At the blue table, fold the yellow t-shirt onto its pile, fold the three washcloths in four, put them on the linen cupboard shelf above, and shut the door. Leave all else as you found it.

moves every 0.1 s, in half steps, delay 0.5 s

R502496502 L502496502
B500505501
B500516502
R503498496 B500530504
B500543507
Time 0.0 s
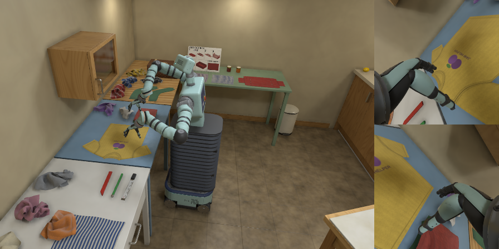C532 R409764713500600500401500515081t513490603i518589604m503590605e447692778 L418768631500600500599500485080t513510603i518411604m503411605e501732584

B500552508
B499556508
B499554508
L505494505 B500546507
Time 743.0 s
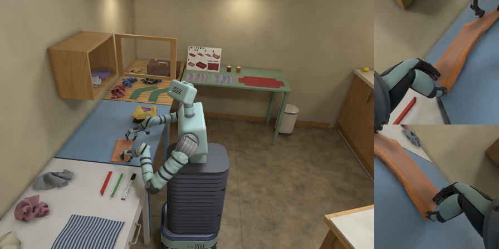C532 R405801667470595494407470481029t513519604i517560605m503561605e499774718 L408801606470595509591531473029t512481605i517439605m503440605e465781525

R500458498503492492500t501499500 L501458496497508492500t502498500
R503460496503486492500t502505501 L499460496497512494500t502495501
R501464496503482494500t502507501 L497464494497516496500
R501468494503478496500 L495466493497518496500
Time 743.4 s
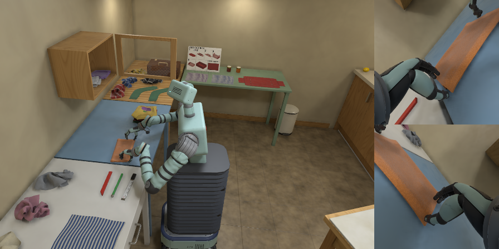C532 R405799667471596495406471480048t511508604i517568605m503568605e498774719 L408799606472596509591529472049t511494605i517432605m503432606e464780526

R501470490503478496500 L493468493499518496500
R502470488501478496500 L491468491499518496500e477466479
R502472486501478496500 L489472490499518496500e477464479
R500474482503478496500 L487472492499518496500
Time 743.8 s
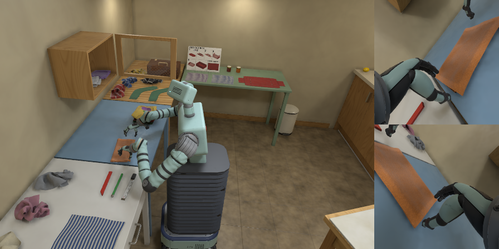C532 R405791667477597494407476472057t512503604i518572605m503573605e493766724 L408791605478597508590523464055t512495604i518427605m503428605e460777525

R501476480503478496500 L483474492498518498500
R501478478503478496500 L481476489498518498500
R501480474503478496500 L479478489499516496500
R502482472503478496500 L479480489499516496500
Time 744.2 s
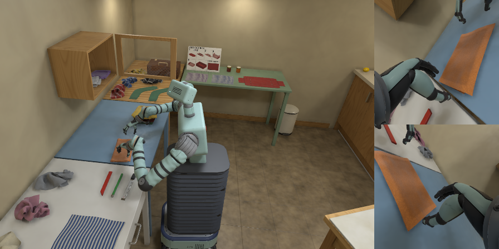C532 R405785665481598492412479457054t512506605i518572605m503573605e489757728 L406785604482598509585520451054t513494605i518427605m503428605e456771521

R500484470503478496500 L477484489498518498500
R500488468503480496500 L475488489498518498500
R500490470501482496500 L477492491498516498500
R501492474501484496500 L481494491498512498500
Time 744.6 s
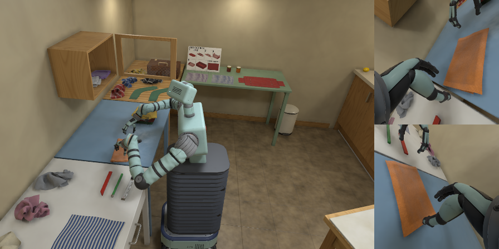C532 R405781661485599492420483442054t513506605i518572605m503573605e483751729 L402780602486599509578517440054t513494605i518427605m503428605e451764518

R503496480500490498500 L487496492498508498500
R502496488500494500500 L493494495500506498500
L498496498500502500500
hold
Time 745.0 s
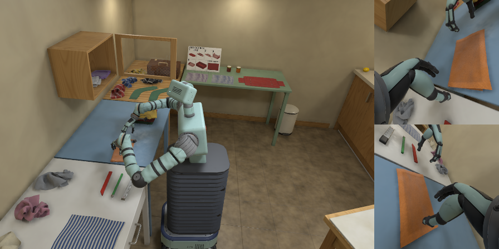C532 R405779654489599491430486430054t513506605i518572605m503573605e477749727 L396777600490599509570514430054t513494605i518427605m503428605e449758516

R502498498
hold
B500499499
B504493489
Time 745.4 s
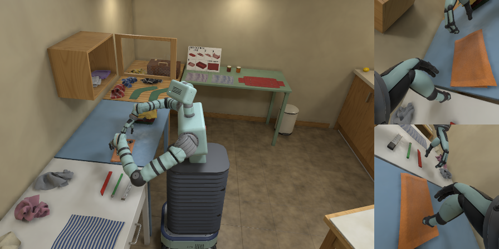C532 R405778651491599491435488425054t513506605i518572605m503573605e473749725 L393777599492599509566512425054t513494605i518427605m503428605e447756516

L502496500 B510484474
B513477465
B512479469
B507489483
hold
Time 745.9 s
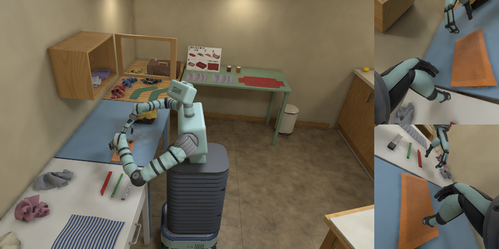C532 R405778651491599491435488425054t513506605i518572605m503573605e473749725 L393777599492599509566512426054t513494605i518427605m503428605e447756516

hold
hold
hold
hold
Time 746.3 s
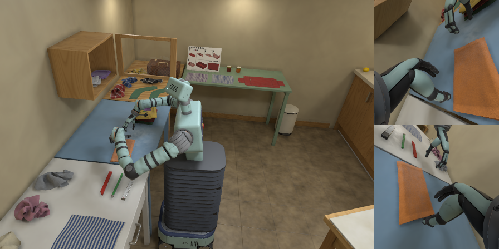C532 R404779670491599491429488431054t513506605i518572605m503573605e479750737 L388777620493599509559512420054t513494605i518427605m503428605e435756532

hold
hold
hold
hold
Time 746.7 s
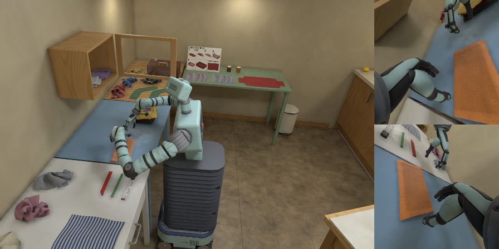C532 R405778669490599492429488431054t513506605i518572605m503573605e479749738 L389776619492599510558513420054t513494605i518427605m503428605e434756532

R503496496
R501498494500498500500 L499498504500502500500
R503498490500494500500 L499498506500504500500
R504498486500490500500 L499498506500506500500
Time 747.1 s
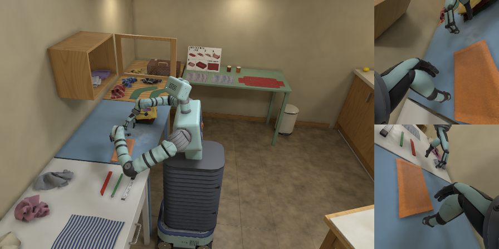C532 R404779671491599492428488431054t513506605i518572605m503573605e479749738 L388777621493599509558512420054t513494605i518427605m503428605e434756533

R505498478502488500500 L499498508498508500500
R505498474502486498500 L499498510498510500500
R506498473502484498500 L496500512498512500500
R504500470502482500500 L496502514498514500500
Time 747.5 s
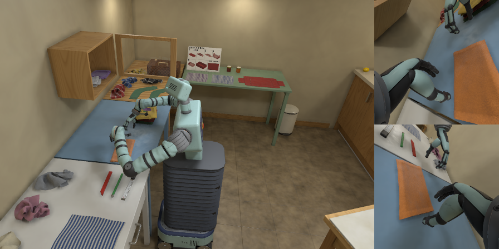C532 R405778670491599492429488431054t513506605i518572605m503573605e479750738 L388777621493599510558512419054t513494605i518427605m503428605e434755533

R504502470502482498500 L498504514498514498500
R506502473502482498500 L498506514498512498500
R506504473500482498500 L498508514498512500500
R503504474502482498500 L498508514500512500500
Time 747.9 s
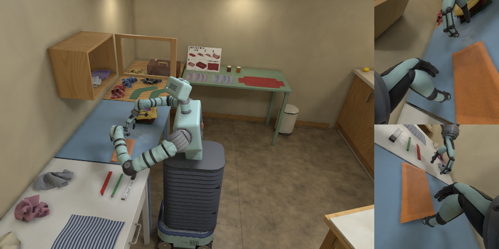C532 R405779666492599492435489425054t513506605i518572605m503573605e476750737 L387777623494599509553511416054t513494605i518427605m503428605e433755535

R503506474502482500500 L498508514500512500500
R503506474502482500500 L498510512498514500500
R503506474502482498500 L500512512498514500500
R503508476502482498500 L500510512498512500500
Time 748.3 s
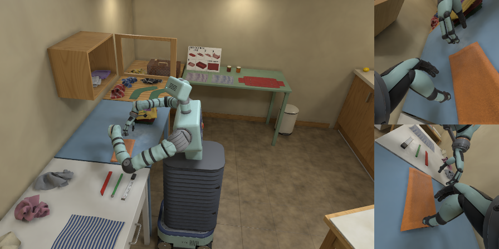C532 R406780660494600493446491416054t513506605i518572605m503573605e471751734 L386779626496600508544509411054t513494605i518427605m503428605e431754539

R501508476502482500500 L500510514498512500500
R501508476500482500500 L500512514498512500500
R501510478500482498500 L502514512498512500500
R499512480502482498500 L502516512498514500500
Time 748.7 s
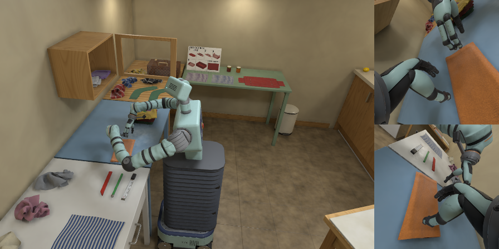C532 R407782655496600493458492409054t513506605i518572605m503573605e467753730 L385782630497600507535508407054t513494605i518427605m503428605e430754543

R499514480502482500500 L502518512500514500500
R499518480502482500500 L502522512500512500500
R501526480502484500500 L502526512498512500500
R500532482502484500500 L502528512498512500500
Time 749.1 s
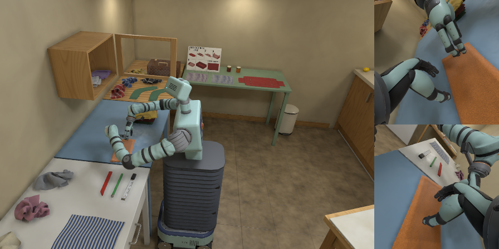C532 R407784650498600494471494404054t513506605i518572605m503573605e463754726 L385785633498600506526506404054t513494605i518427605m503428605e430754548

R500534484502484500500 L502528512500512500500
R500534486502484500500 L503528510500512502500
R500530488500488500500 L503524508500510502500
R501522490500490500500 L503516504500506500500
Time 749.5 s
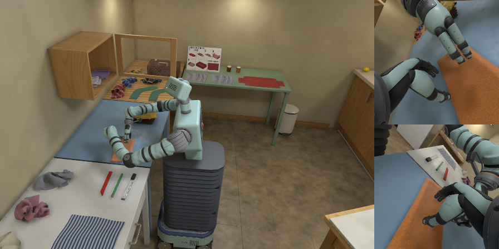C532 R406788646499600495485495401054t513506605i518572605m503573605e459756721 L385790636499600505516505401054t513494605i518427605m503428605e430755552

R501514492 L504510503500504500500
R501506494502496500500 L504504503
L502500500
hold
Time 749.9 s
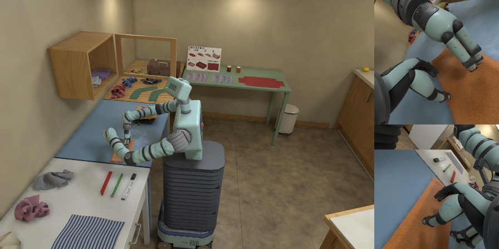C532 R406796642500600496498496400054t513506605i518572605m503573605e457760716 L385797639500600504507504400054t513494605i518427605m503428605e431757558

hold
R502498500
L502498498
R502500498 L502500498
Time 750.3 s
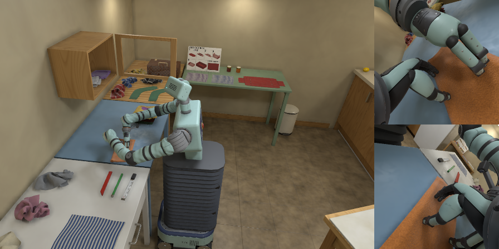C532 R405801641501600497503497400054t513506605i518572605m503573605e456762713 L385800640500600504503504400054t513494605i518427605m503428605e432758560

hold
hold
R502498498 L502500498
R502500498
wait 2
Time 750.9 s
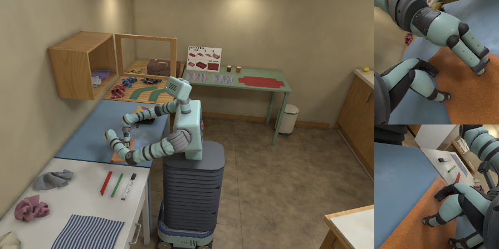C532 R405801641500600497503497400054t513506605i518572605m503573605e456762713 L385801640500600504503504400054t513494605i518427605m503428605e432758560

R502500500 L502500500
Rt501501499
Lt500499499
R500500498
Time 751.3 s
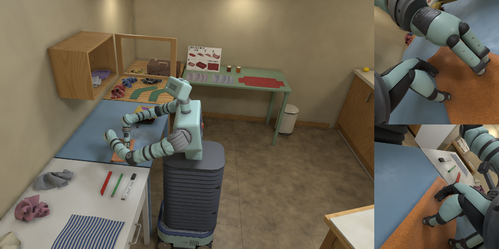C532 R405801641500600497503497400054t512506605i517572605m503573605e456762713 L385801640500600504503504400054t513494605i517427605m503428605e432758561

Lm500499500
L502498498
hold
R502500498t500501501 L502500498t500499501
hold
R502502498m500499501 L502500498
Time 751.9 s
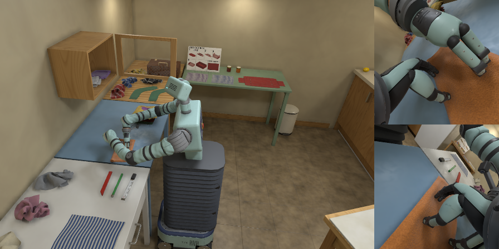C532 R405802641500600497503497400054t513506604i517572605m503573605e456762713 L385801640500600504503504400054t513494604i517427605m504428605e432758561

hold
Ri501501500 Lt500499500
L502502498
hold
Li501501500
R502504500m500500499
Rt500502500
Ri500501501
hold
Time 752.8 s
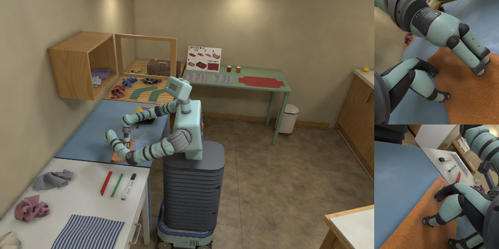C532 R405802641500600497503497400054t513505605i518573605m503572606e456762713 L385801640500600504503504400054t512494604i518427605m504427605e432758561

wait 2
Rt500504500i500501499m500497500 Lt501497500i500504500m500503499
Rt500506500i500499499m500495500 Lt501495500i500506500m500505500
R502502498i500498499 Lm500505500
Ri500495500m500495500 Lt500495500i500505500m500505500
Rt500505500i500495500m500495500 Lt500495500i500505500m500505500
Rt500505500i500494500 L502502500t500495500i500505500m500505500
Ri500495500m500495500 Lt500495500i500505500m500504500
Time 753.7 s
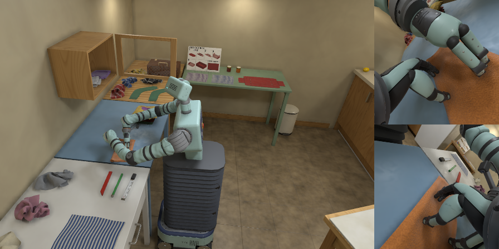C532 R405802641500600497503497400054t513506604i518573606m503572605e456762713 L385801640500600504503504400053t512494604i518428605m504428605e432758561

Rt501505500i500495500m500495500 L500502498i500505500m500504500
Ri500495500m500495500 Lt501495500i500505500m500504500
Rt501505500i500495500m500495500 Lt500495500i500505500m500504500
Rt501505500i500495500m500495500 Lt500495500i500505500m500504500
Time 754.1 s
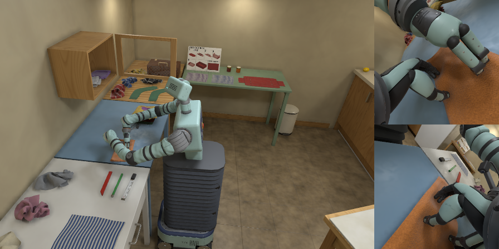C532 R405802641500600497503497400047t512508604i518569605m503568605e456762713 L385802640500600504503504400044t512491604i518434605m504434605e432758561

Ri500495500m500495500 Lt500495500i500505500m500504500
Rt500505500i500495500m500495500 L502500498t500495500i500506500m500504500
R500504500t500505500i500495500m500495500 Lt500495500i500506500m500504500
Rt500505500i500495500m500495500 Lt500495500i500506500m500504501
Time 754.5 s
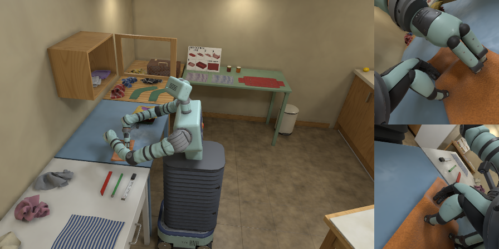C532 R406802641500600497503497400039t512511604i518563605m503563605e456762713 L385802640500600504503504400037t512488604i518439605m504439605e432758561

R502502500t500505500i500495500m500495500 L500502498t500494500i500507499m500504500
Rt500506500i500495500m500495500 Lt500494500i500507499m500505500
Rt500506500i500495500m500495500 Lt500493500i499507500m500505500
Rt501506500i500494500m500495500 Lt500493500i499506500m500505500
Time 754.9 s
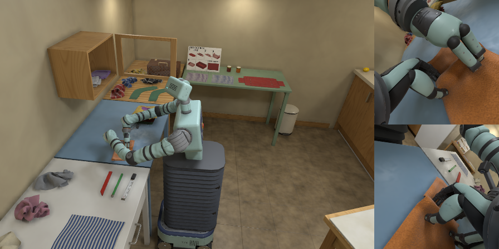C532 R405802641500600497503497400032t512513604i518558605m503557605e456762713 L385801640500600504503504400028t512485605i518444606m504443605e432758561

Rt501507500i500494500m500494500 L502500498t500492500i500508499m500506500
Rt501507500i500494500m500494500 Lt500496499i500509497m500506499
R502502500t500508499i500493499m500494499 L500502498i500508498m500506499
R502502500t500506499i500493498m500493499 Lm500506499
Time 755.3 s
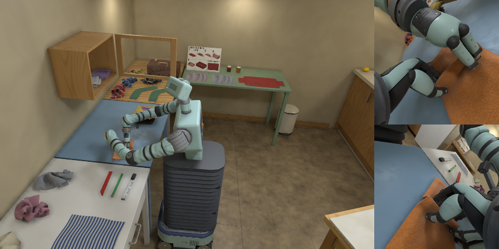C532 R405802641500600497503497400023t512516605i518552605m503552605e456762713 L385801640500600504503504400019t513481605i518451606m504448605e432758561

Rt501503499i500493498m500493499 Li499500500m500506499
Rt501505499i500498499m501498499 Lm500506499
Rt502520495i498490496m501495497 Lt499495499i499501499m500503499
Rt504533487i497482491m501490494 L500502498t501482495i499511496m500505497
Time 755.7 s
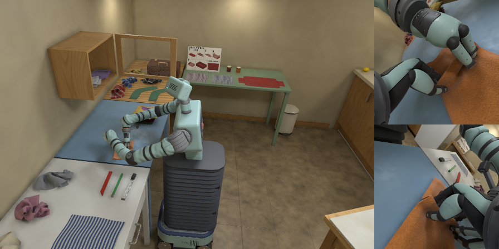C532 R405802641500600497503497400014t512520605i518547606m503547606e456762713 L385801640500600504503504400011t513479606i518457606m504453606e432758561

Rt506540480i497476486m501487492 Lt502468488i498520490m501509494
Rt506539479i498476485m501486492 L502502498t504460480i497526485m501512492
Lm500512492
R502504498i497475485 L500502498t504462480m499512493
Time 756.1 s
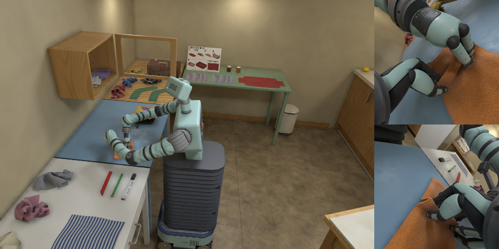C532 R405801641500600497503497400010t512521605i518542605m503544606e456762713 L385801640500600504503504400009t513479605i518457606m504457606e432758561

Lt505461480i496525485m500513493
Rt506538479m500486492 Li496525484
Rt506539479 Lt505460479i496525484m501514492
R502504500500500500500m500485492 Lm501515492
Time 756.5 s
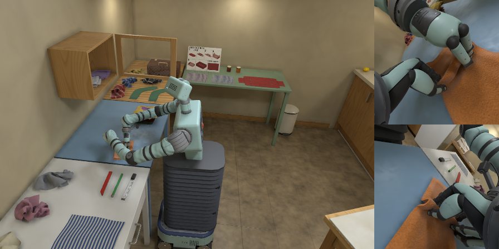C532 R405802641500600497503497400004t512525604i518541605m503543605e456762713 L385802640500600504503504400004t514476605i518460605m506459605e432758561

hold
L500504498
hold
R502502500 L500502498t505459478
hold
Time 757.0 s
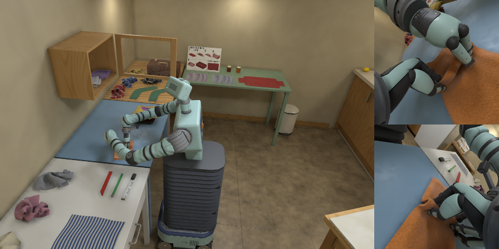C532 R405802641500600497503497400004t512525604i518541605m504543605e456762713 L385802640500600504503504400002t513475605i518461605m504460605e432758561

R502504500
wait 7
R502500500 L501500496
R502496500i496475484 L501494496
R504488501 L500486498m502515491
R504478501 L500478498
R502468498 L502468498
R504460499 L502460498
R504458499 L500456498
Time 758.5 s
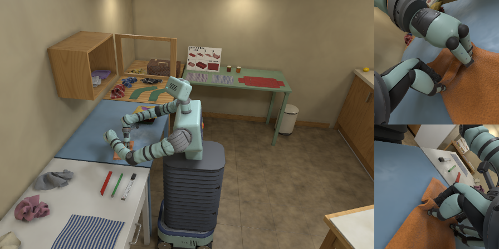C532 R405802641500600497503497400004t512525604i518541605m504543605e456762713 L386801640500600504503504400002t513475605i518461605m503460606e432758561

R502458500 L500456498
R502456498 L500456498
R502456498 L500454498
R502456500 L502454498
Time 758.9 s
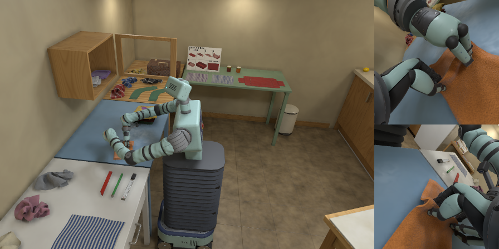C532 R405798641500600497503497400004t512525604i518541605m504543606e455760714 L385798641500600504503504400002t513476605i518461605m503461606e431757560

R504454501 L502454500
R504454503502500500500 L502452502
R501454506 L501452506
R503458508502500498500 L501456508502502500500
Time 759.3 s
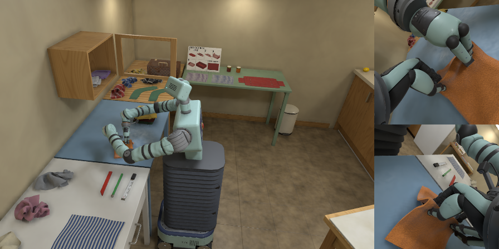C532 R405789641500600497503497400004t512525604i518541605m504543606e453755716 L385789641500600504503504400002t513476605i518461605m503461606e429753559

R502462512504500499500 L501460510
R502466516506500501500 L500466514504500499500
R501472520506500501500 L499470520
R502476529506500499500i496475485 L500476528506500501500
